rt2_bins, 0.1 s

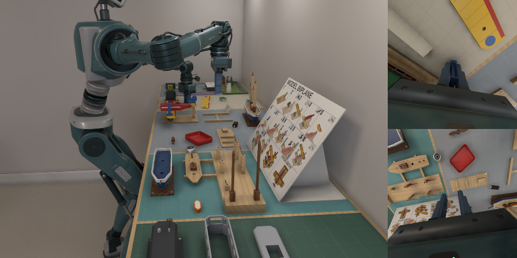R 373 -355 231, -3 1 -100, 30 95 0, 26. L 443 201 17, 1 0 -100, 21 -98 0, 13. Base. Camera -113 -1417 500, 32 88 -34, 94 -35 -2

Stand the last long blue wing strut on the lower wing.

0 128 128 128 128 128 128 195 127 127 140 128 128 126 236 128 128 128
